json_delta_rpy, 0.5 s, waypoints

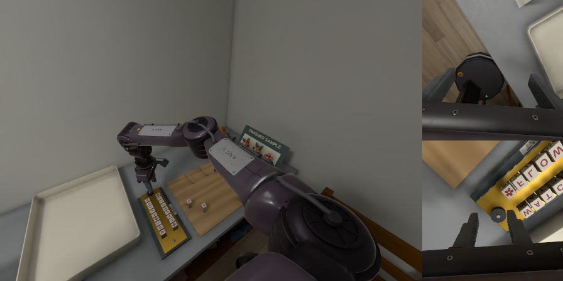R 635 -247 83, 1 0 -100, -65 76 -1, 42. L 444 268 291, 0 0 -100, 67 -75 0, 110. Base. Camera 115 -65 668, 54 -62 -58, -75 -66 0

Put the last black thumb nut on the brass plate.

{"right": {"position": {"x": -65.4, "y": -172.0, "z": 4.8}, "rotation": {"roll": 0.2, "pitch": 0.3, "yaw": 19.5}}, "left": {"position": {"x": -0.1, "y": -1.6, "z": 0.6}, "rotation": {"roll": 0.1, "pitch": 0.0, "yaw": 0.0}}, "base": {"forward": 0.1, "left": 0.0, "turn_left": 0.0}}
